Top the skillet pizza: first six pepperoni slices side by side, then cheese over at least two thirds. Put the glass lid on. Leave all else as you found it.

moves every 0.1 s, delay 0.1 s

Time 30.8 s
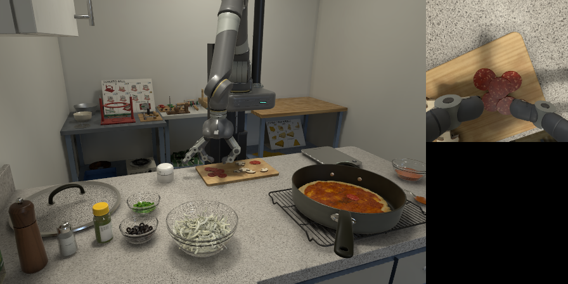C519 R504610510500600500401500513035t500470659i530622659m500528660r470624658e520458561

Rt500498500m500501500
Rt500500499r500502498
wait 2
R498497500
R495494501500501500500
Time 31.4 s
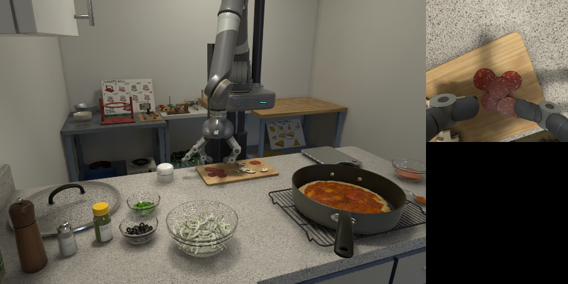C519 R504610510500600500401500513038t500468658i530625657m500529661r470622659e520458562

R495494501
hold
R500500500
hold
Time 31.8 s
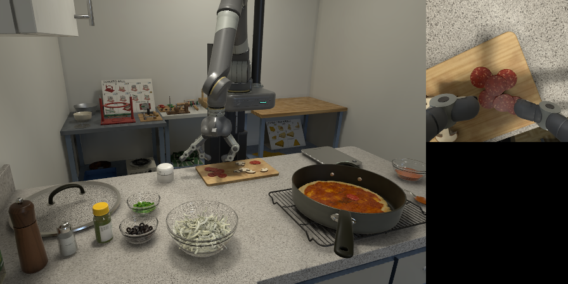C519 R503609510500600500401500514038t500468658i530625657m500529661r470622659e519457563

hold
R500509501
R500520501
R500526500
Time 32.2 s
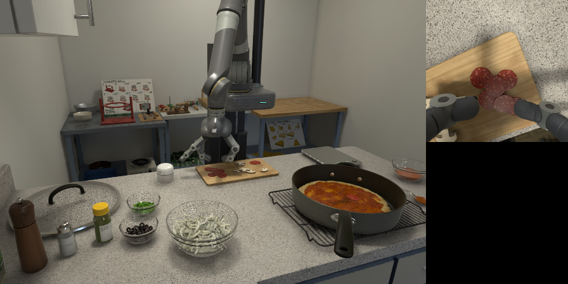C519 R503611511500600500401500514038t500468658i530625657m500529661r470622659e519460560

R500525500
R500520501
R500514500
R501508500
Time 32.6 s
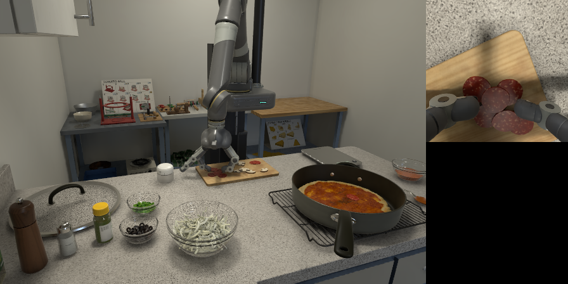C519 R503621511500600500401500514038t500468658i530625657m500529661r470622659e517464554

hold
hold
Rm500501501
hold
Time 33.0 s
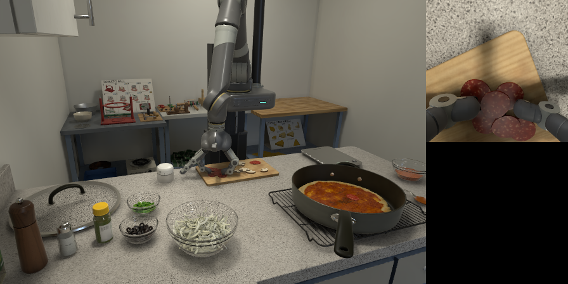C519 R503622510500600500401500514036t500469658i530625657m500529659r470622659e517465553

Rm500502501
hold
Rt500501501m500500501r500502498
Rt500505501m500496501
hold
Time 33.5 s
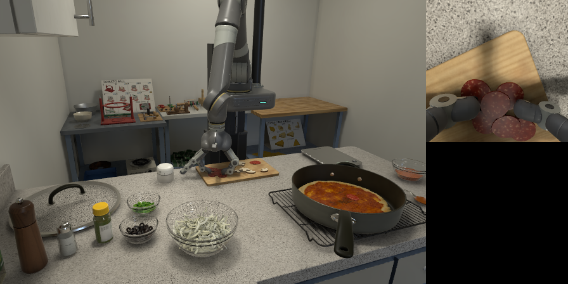C519 R503622510500600500401500514036t500469658i530625657m500529659r470622659e517465553

Rt500504500m500496500
Rt500503500m500495500
hold
Rt500498500m500500501
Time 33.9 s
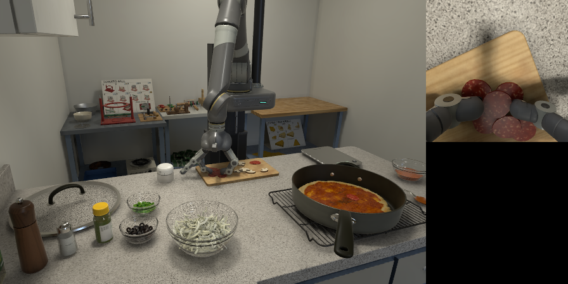C519 R503622510500600500401500514027t500474658i530625657m500524660r470622660e517465553

Rt500499499i500498502m500497499r500501499
Rt500500499i500494505r500498502
R500499500t500502500i500493506m500496499r500496503
R500496500i500493506r500495504
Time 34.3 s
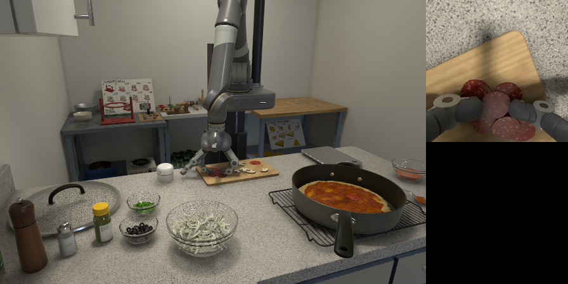C519 R503622510500600500401500514026t500473657i530621660m500523659r470620661e517465553

R500492500i500492506
R500489501t500503499i500495504r500495504
R500487501
R500484500i500498502r500498501
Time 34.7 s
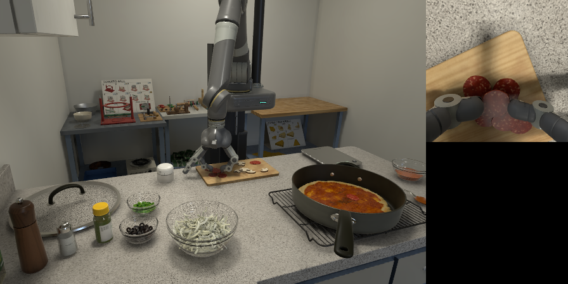C519 R503619511500600500401500514025t500473658i530614666m500522659r470614666e518463555

R500483500i500499500m500496499e500490512
R500485500
R500490500i500502498r500497502
Rt500503499r500495503
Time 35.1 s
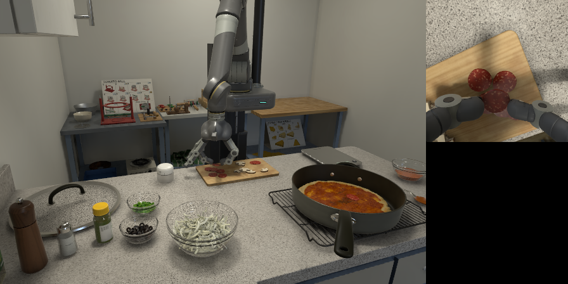C519 R502612511500600500401500514024t500474658i530608670m500522660r470613666e518459560

hold
Rr500496502
R500499500
R502492498499500500500m500497499
R504482496498499501500t500502499i500507495r500501499
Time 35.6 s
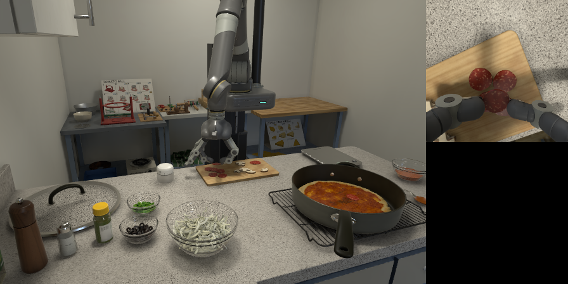C519 R503611510500600500401500514024t500474658i530608670m500521660r470606670e519458562

R509472493494498502500i500508494m500498499r500503498
R514464490490497503500i500508494r500504498
R519464487485496504500i500507495r500504498
R522469484481495504500i500507495r500504498
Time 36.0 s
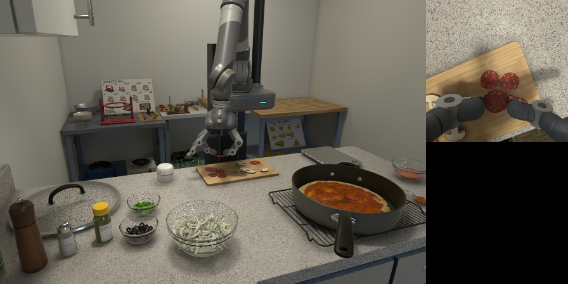C519 R508598506497599487401498510023t500474657i530612668m500521660r470610668e524449575

R524477483479495503500t500501500m500498500r500503498
R526484481479495503500i500503497
R533489477481494502500i500502498r500502499
R543493472483493501500t500502499i500501499
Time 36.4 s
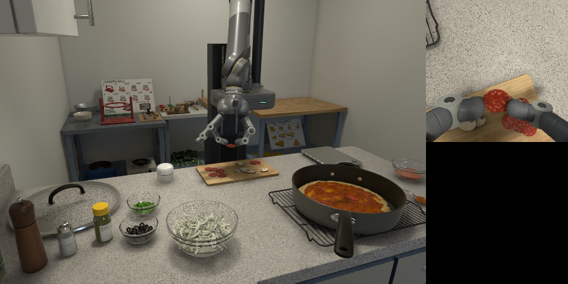C519 R519588498495590457400496503023t500474658i530617663m500521660r470613666e530445584

R550497469488492500500i500497502m500498499r500501499
R554499468494491499500i500497502r500504497
R555499469497491498500
R556499472497491499500
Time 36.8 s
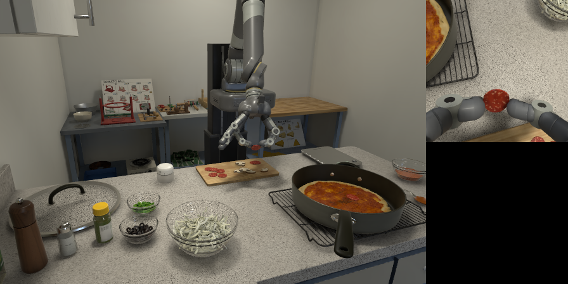C519 R542586484502583444400496491023t500475658i530615665m500521660r470615666e539448578

R558499475499491499500
R559500476502492500500
R556503478508492501500
R554505480514492503500e530519482
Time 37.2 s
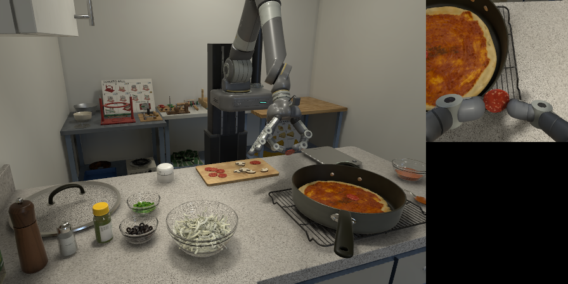C519 R568586473509584447402497478023t500475658i530615665m500521660r470619662e551454572

R546506483518494506500e529524478
R539507487519495507500e526528475
R533510490519496507500
R530513492519496507500
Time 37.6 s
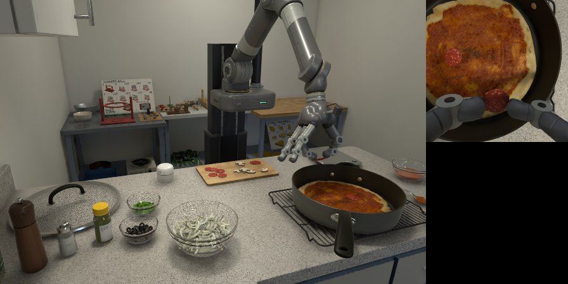C519 R588590468504596472405495468023t500475658i530615665m500521660r470619662e564466561

R527519493518496507500
R525525494515496506500
R518532496509497504500
R508537498
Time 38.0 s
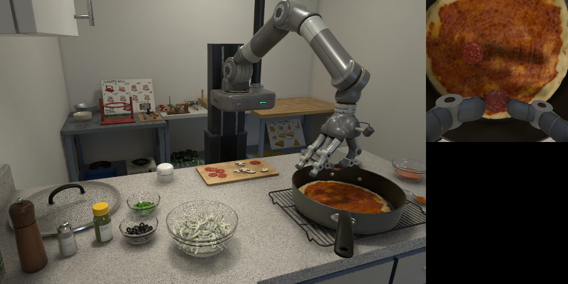C519 R600599465494600496408493461023t500475658i530615665m500521660r470619662e573486549

R501535500500500500500
R499529501
R500521500
R500515500
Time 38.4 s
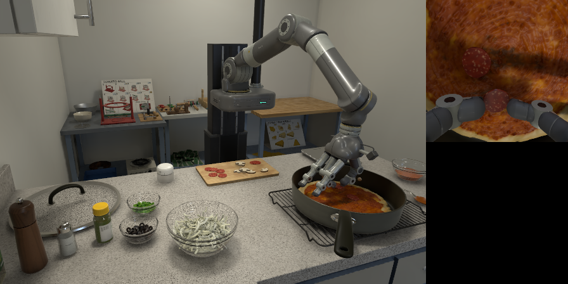C519 R600613465493600497408493461023t500475658i530615665m500521660r470619662e575493546

R499509500
hold
R500500500
hold
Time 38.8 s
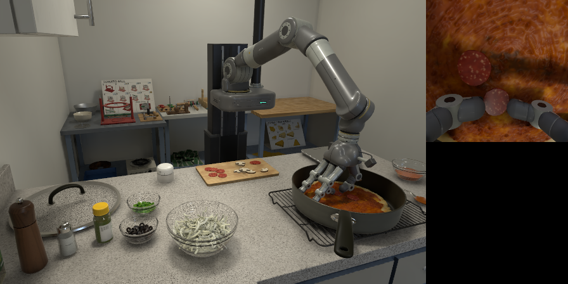C519 R600617465493600497408493461023t500475658i530615665m500521660r470619662e576495545

hold
Rt500501500
Rt500500501m500499500
Rt500498500m500502500
Rt500497500m500503500
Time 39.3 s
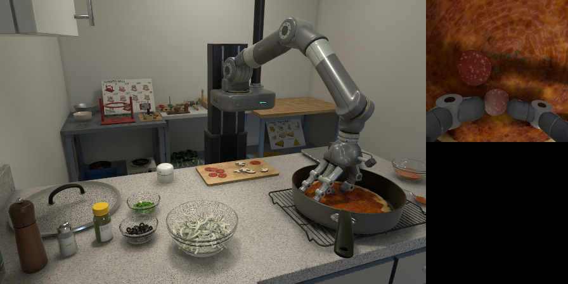C519 R601617465493600497408493461023t500474658i530615665m500521660r470619662e576495545

Rt500495499i500501499m500507500
Rt500495500i500505496m500507500r500503497
Ri500507494r500504496
Ri500507494r500505496
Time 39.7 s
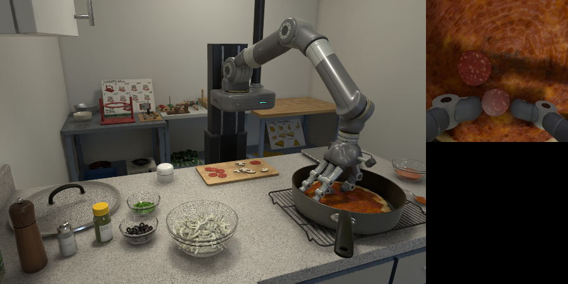C519 R600617465493600497408493461034t500470658i530617663m500528660r470619662e576495545

Ri500505496
Ri500503498
R500494500i500502499r500505496
R500483500
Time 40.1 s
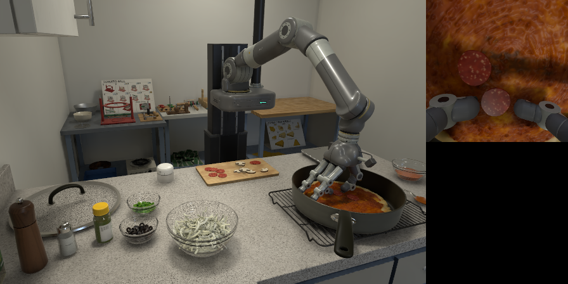C519 R600617465493600497408493461037t500468658i530624657m500529660r470622660e575494545

R500469500r500502498
R500459501
R494457502497501498500
R482462505492502496500
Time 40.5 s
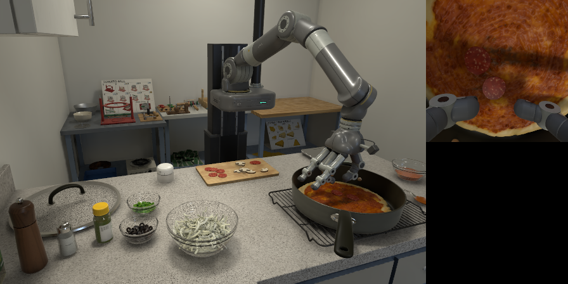C519 R601602465494600496408493461038t500468658i530625657m500529660r470624657e573484550

R473469508487504494500
R470477509483504492500
R469484510481504492500
R466489512480505493500
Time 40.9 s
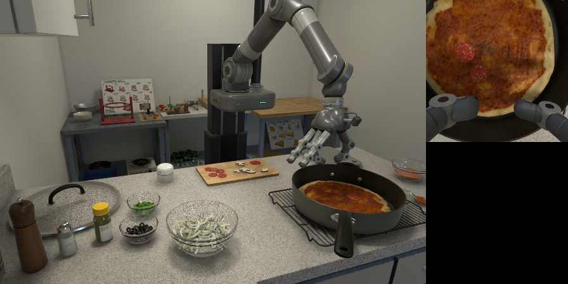C519 R591591467503597478406495466038t500468658i530625657m500529660r470624657e565468560

R462492514480506494500
R454494518481506494500
R447495521484507495500
R442497524490508498500
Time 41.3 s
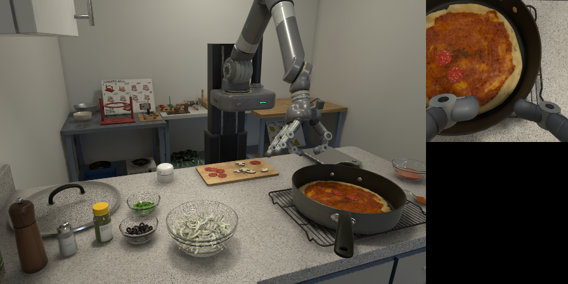C519 R570586474510584447403497477038t500468658i530625657m500529660r470624657e548452574

R442500527496509500500
R444501529500509501500
R444501531502509501500
R444502533503509501500
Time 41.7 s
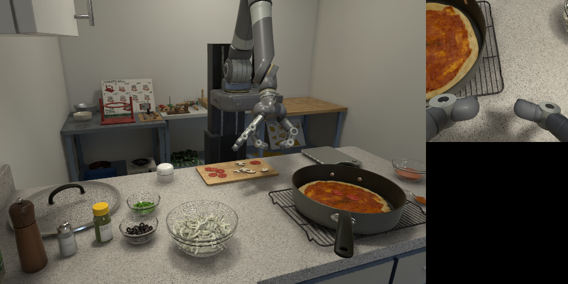C519 R544586486503581441400497491038t500468658i530625657m500529660r470624657e536446581

R446502534505509501500
R451504534511509501500
R456506532517508500500
R463508526521507498500e488500499
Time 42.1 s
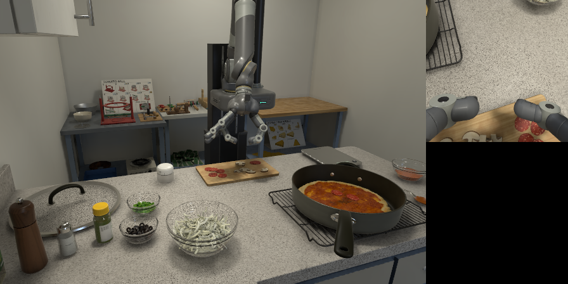C519 R521587501495587451400496504038t500468658i530625657m500529660r470624657e528444588

R469512523523506497500e488505488
R472518522523506497500e488510477
R475524521522506496500
R479531518518505496500
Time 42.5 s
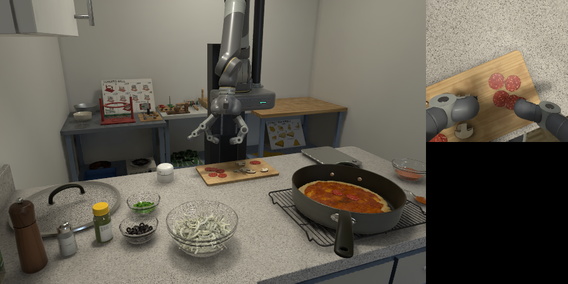C519 R507594512496598482401498513038t500468658i530625657m500529660r470624657e522447579

R483533515513504496500
R489528511507503498500
R494520507503502499500
R498510503
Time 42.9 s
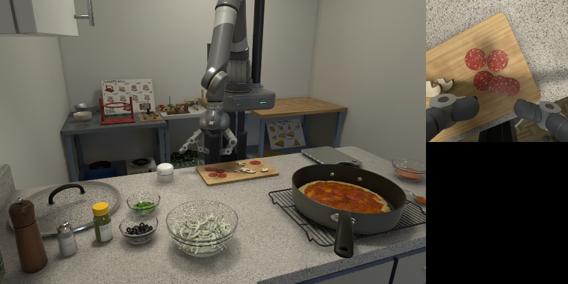C519 R500607518500600499402500518038t500468658i530625657m500529660r470624657e517454567

hold
R500500500
hold
R500503500
R500512500
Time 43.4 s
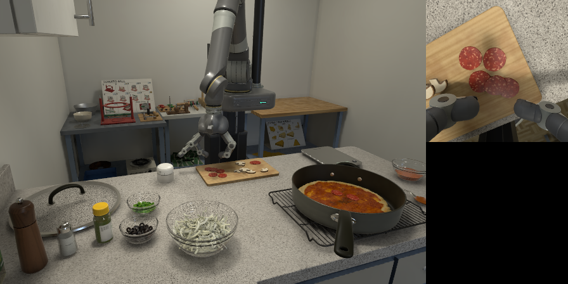C519 R500609519500600500402500518038t500468658i530625657m500529660r470624657e517455566

R500521500
R500524500
R500522501
R500517501
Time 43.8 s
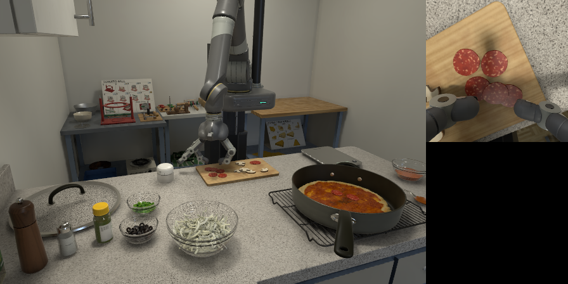C519 R500618519500600500402500518038t500468658i530625657m500529660r470624657e515461559

R500512501
R500506500
hold
hold
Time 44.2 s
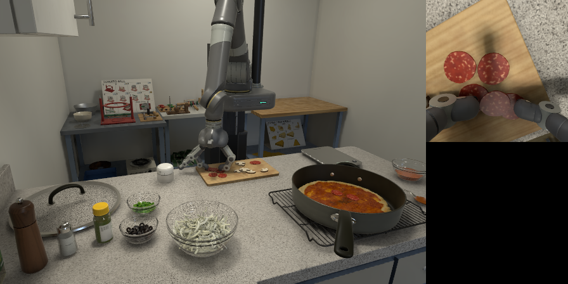C519 R500622519500600500402500518037t500468658i530625657m500529660r470624657e514463557

Rt500501500m500499500
Rt500505500m500495500
hold
Rt500505500m500495500
Rm500495500
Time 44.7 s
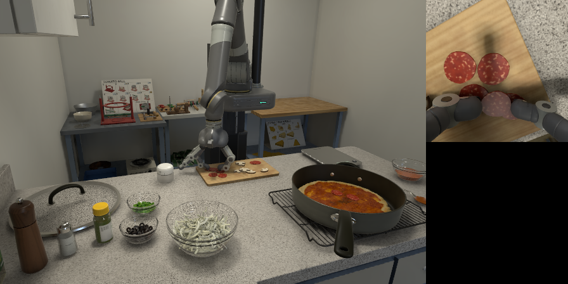C519 R500622519500600500402500518029t500472658i530625657m500525660r470624657e514463557

Rt500498500m500499500
Rt500500499i500498502m500496498r500497503
R500499500i500495505r500493506
R500496500t500503499i500493506m500496498r500493506
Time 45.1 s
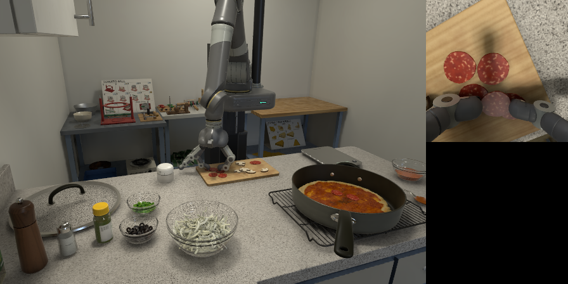C519 R500622519500600500402500518028t500472658i530623659m500523660r470622660e514463557

R500492500i500493506m500496499r500494505
R500490501i500494505r500494505
R500487501r500495504
R500484500m500496499r500497502
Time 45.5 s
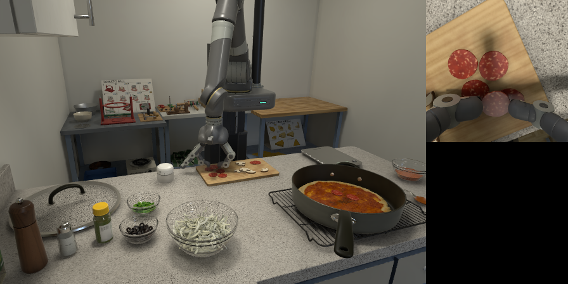C519 R500617519500600499402500518027t500472658i530615665m500523660r470614666e515460560

R500484500501500500500
R500485499
R500489499
hold
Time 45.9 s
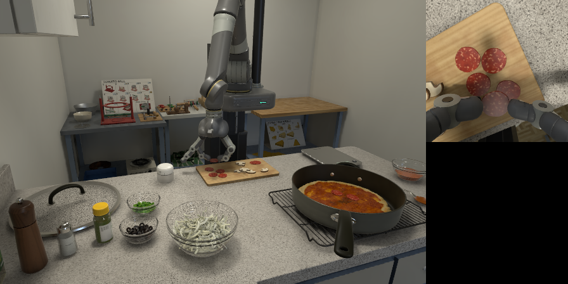C519 R500612519500600500402500518026t500472658i530614666m500522660r470609669e517457564

hold
hold
R501498500
R503489497499499501500t500503499r500505496
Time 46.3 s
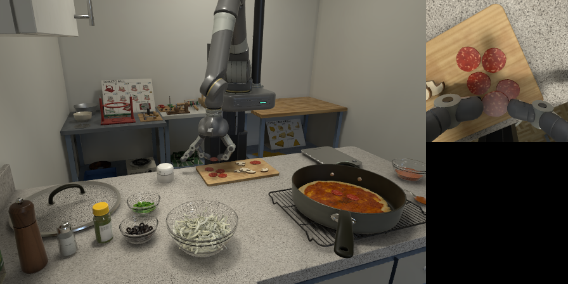C519 R500611519500600500402500518026t500473658i530614666m500522660r470609670e517456565

R505478493497498501500i500501499r500506496
R510469487493496502500t500502499r500507495
R515464481489494504500i500503498m500498499r500507495
R520467477484494505500r500505496
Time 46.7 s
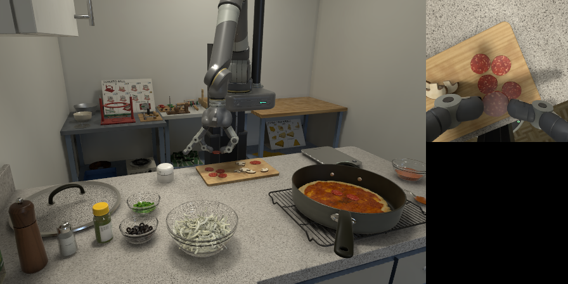C519 R504598513497599489401498513025t500473658i530613667m500522660r470614666e522449576

R523474474480493505500i500505496r500504497
R524482474479493504500
R526487473479493504500
R532492468480492503500r500502498
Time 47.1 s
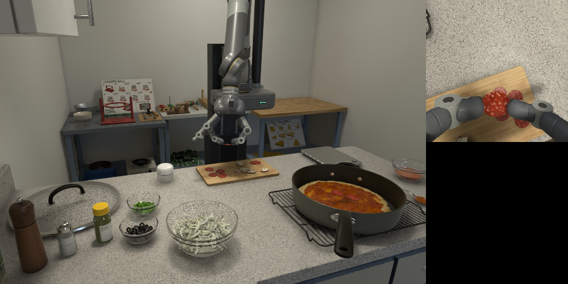C519 R514589503493593463400495504025t500473658i530617663m500522660r470617664e527445584

R539496463482491502500
R543500459487490501500i500499500
R547501457493489501500r500503497
R550501458496489501500i500498501
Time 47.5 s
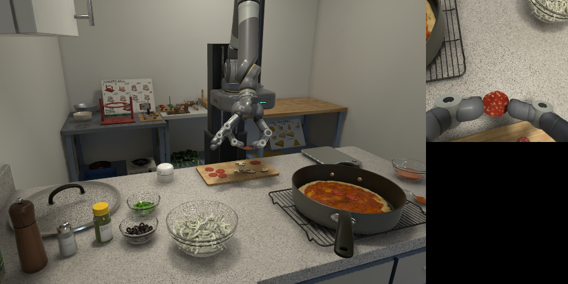C519 R534587483499581442401491489025t500473658i530616664m500522660r470614666e535448577

R553501460496490500500
R554501463496490500500
R554502465497490501500
R556502466501490502500
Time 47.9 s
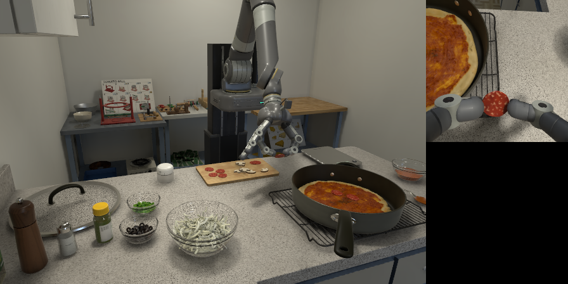C519 R559588467508578439404489474025t500473658i530615664m500522660r470613667e545455568

R557502468505491502500
R553503472509492503500e526520482
R548503476514492505500
R540503480516493506500
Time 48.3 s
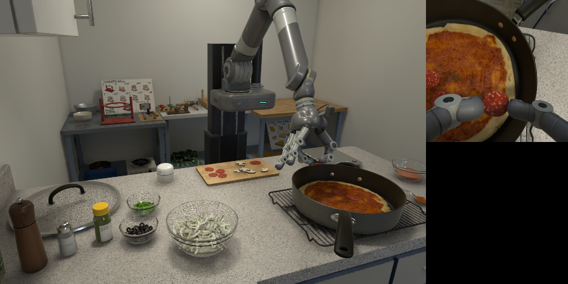C519 R583589455510587452409489460025t500473658i530615664m500522660r470613667e557464560

R535503483516494506500
R530503486516495506500
R526504489515496506500
R523507491513496506500
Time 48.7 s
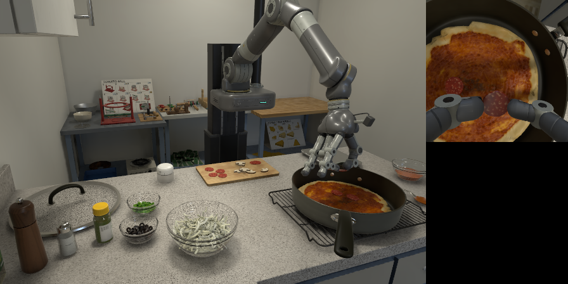C519 R597591449503597475414490451025t500473658i530615664m500522660r470613667e565479550

R522508492512496505500
R519510493510497504500
R516513494508497503500
R514514494507497503500
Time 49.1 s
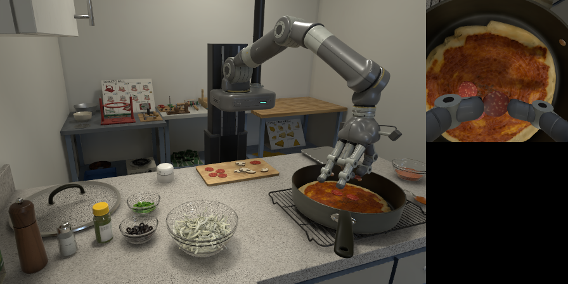C519 R606596447497599490417492445025t500473658i530615664m500522660r470613667e571498541

R512518495506498503500
R507529498
R502537500501500500500
R500533500
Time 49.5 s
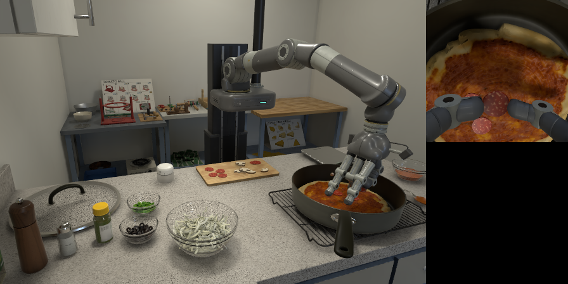C519 R609606446494600496418493443025t500473658i530615664m500522660r470613667e574513537

R500525499
R500518499
R500512500
R500505500
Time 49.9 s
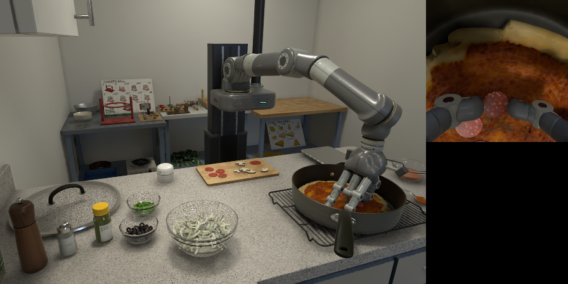C519 R609617446494600496418493443025t500473658i530615664m500522660r470613667e574521535

hold
hold
Rt500501500r500505496
Rt500499500i500503498m500501500
Rt500496500i500507495m500505500r500512490
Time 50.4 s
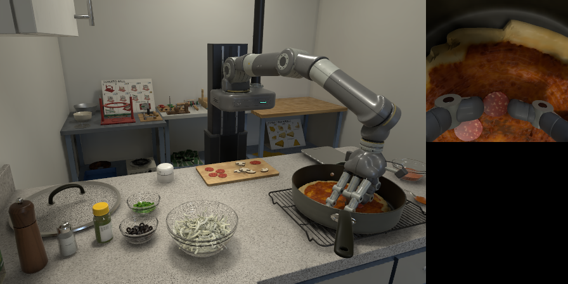C519 R609617446494600496418493443025t500473658i530615664m500522660r470613666e574521535

Rt500495501i500509493m500507500
Rt500495500r500509493
Rt500496500m500504500r500504496
Rt500497500
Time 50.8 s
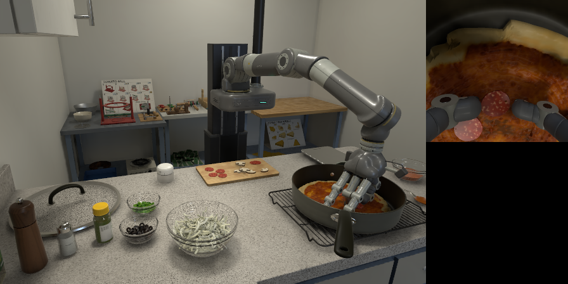C519 R609617446494600496418493443035t500469658i530624657m500528660r470623658e574521535

hold
R500497500t500500501
R500486500t500501500
R500473500t500501500
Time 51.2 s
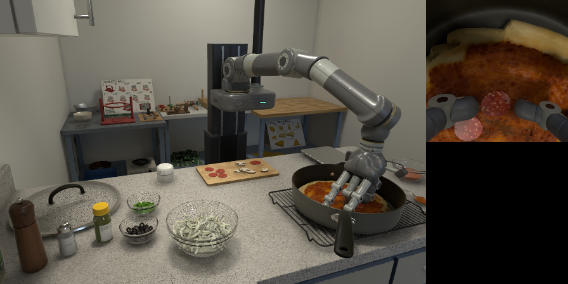C519 R609616446494600496418493443039t500467658i530625657m500529660r470625657e574519535

R500460500
R498457501499500500500
R493468503496499498500
R488480505494499497500
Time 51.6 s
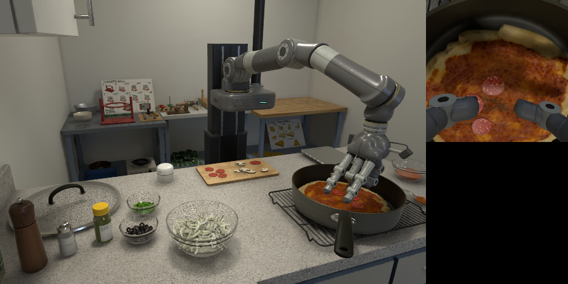C519 R609601446494600495418493443038t500468658i530625657m500529660r470625657e573511537

R486485505493500497500
R487485504493500497500
R485487506491500496500
R481490508488500496500
